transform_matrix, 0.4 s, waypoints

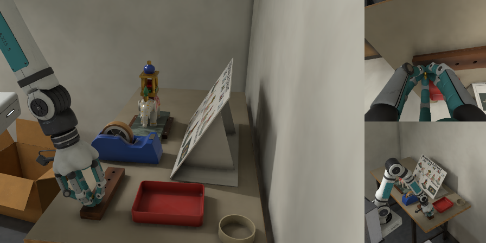R 450 -146 43, 30 -12 -95, 93 27 26, 8, tips 0 -12 146, 12 -4 146, 7 10 147, -7 9 146, -11 -3 147. Camera 623 -812 547, 6 91 -41, 100 -6 1
matrix: -0.224 0.928 0.297 0.450 0.956 0.269 -0.119 -0.146 -0.191 0.257 -0.947 0.043; gripper: 0.008; thumb: 0.000 -0.012 0.146; index: 0.012 -0.004 0.146; middle: 0.007 0.010 0.147; ring: -0.007 0.009 0.146; little: -0.011 -0.003 0.147

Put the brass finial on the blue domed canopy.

matrix: -0.224 0.928 0.298 0.451 0.956 0.269 -0.119 -0.144 -0.191 0.258 -0.947 0.061; gripper: 0.000; thumb: 0.000 -0.003 0.141; index: -0.001 0.001 0.139; middle: -0.001 -0.002 0.138; ring: 0.001 -0.002 0.138; little: 0.003 0.001 0.138
